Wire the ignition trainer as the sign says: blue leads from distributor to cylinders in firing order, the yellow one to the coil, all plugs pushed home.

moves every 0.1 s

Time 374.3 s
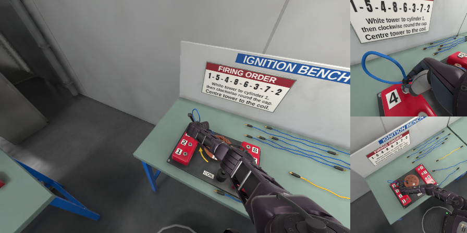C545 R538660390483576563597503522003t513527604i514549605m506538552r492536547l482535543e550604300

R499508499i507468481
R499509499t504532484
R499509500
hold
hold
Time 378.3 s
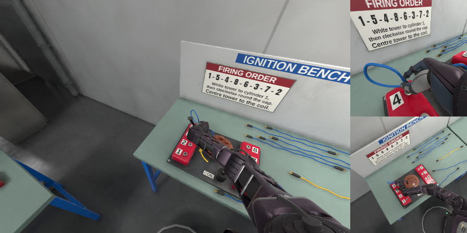C545 R537657390481566573597499526000t515530604i520544605m505537554r492534548l482534544e553606297

R504508496504500506500t502531483i499471481r500501499l500501499
R503515496t504532483i504469480
R501519497500500502500r500501499l500501499e491507495
R499519498r500501500
R500518498r500501500
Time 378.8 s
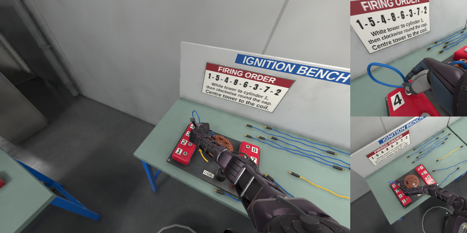C545 R538658391477560576596503526000t513531604i515544605m505537553r492535547l482535543e553608297

R501515499
R501511499t504531484i505470481
R501508499t502520491i502480489m500500502r500500501l500500501
R502505498t501504498i500497497m500500505r500499503l500499503
R503503493t500489500i498515500m500500505r500499505l501498506
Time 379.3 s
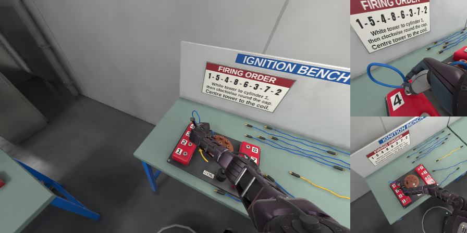C545 R538657390477561576596504526000t513530604i516544605m505537555r492535548l481535544e554608295

R504501487t500488500i498517500m500500505r500499505
R506496479t498488500i497517500m500500504
R505492478t499494500i498506500m500499504r500500504l500499502
R503494484t500499500i499500500r500500504l500500501
Rr500500505l500500501
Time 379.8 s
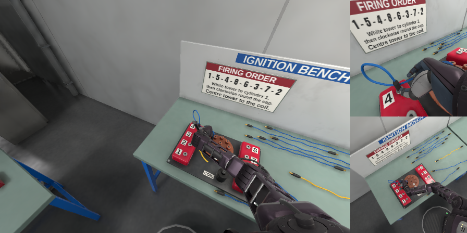C546 R540656382477562575596504526019t512517604i512562605m505537562r492534555l482533549e562610289

Ri500498500r500500501
Rr500500499
hold
Rm499501500
hold
R499499499
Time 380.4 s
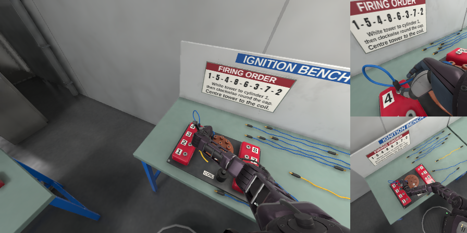C546 R540656382477562575596504526017t513518604i512560605m505537562r492534556l482533550e562610289

R497500506499500498500
R494500514498499497500t500501500
R492499520497498496500
R492499520497498496500
R494499513498498497500
